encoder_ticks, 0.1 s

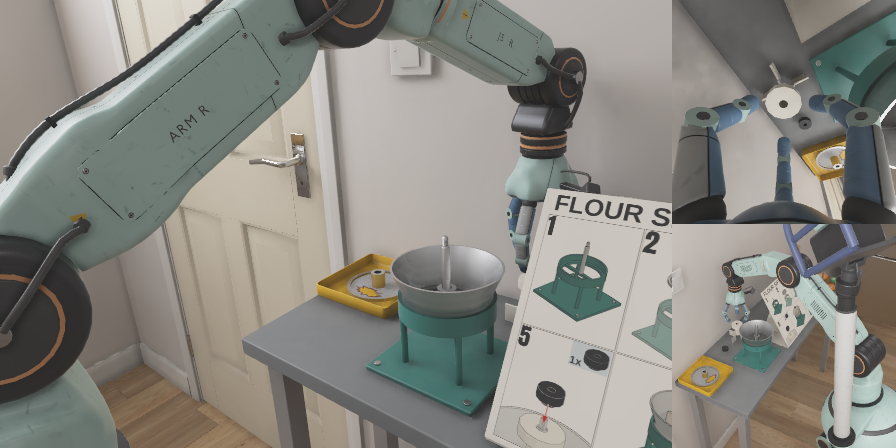R joints 1 43 64 0 64 -135, 619 -11 130, 1 0 -100, -69 72 0, 65, tips 0 -40 147, 35 20 147, -35 20 147. Torso joints 268. Base. Camera 3 -443 457, 50 80 -34, 83 -56 -9
2060,2541,2775,2052,2778,512,65,0,-40,147,35,20,147,-35,20,147,268,0,0,2048

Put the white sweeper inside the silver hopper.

2061,2559,2786,2052,2747,511,65,0,-40,146,35,20,147,-35,20,147,268,0,0,2048
